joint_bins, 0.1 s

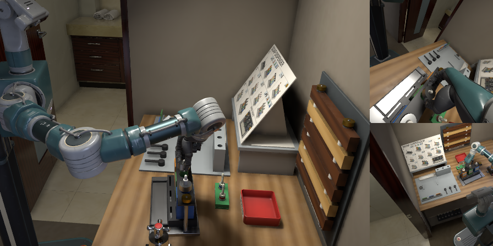R joints 92 55 -80 66 118 -101 -75, 544 -315 164, -11 -10 -99, -9 99 -10, 28, tips 15 25 124, 23 68 125, 6 68 125, -10 43 56, -22 42 51. Torso joints 650. Base. Camera 375 -1135 750, 18 86 -47, 98 -19 2

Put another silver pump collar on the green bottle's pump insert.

128 128 128 128 128 127 128 34 128 128 128 128 128 128 128 128 128 128 128 128 128 128 128 128 128 128 128
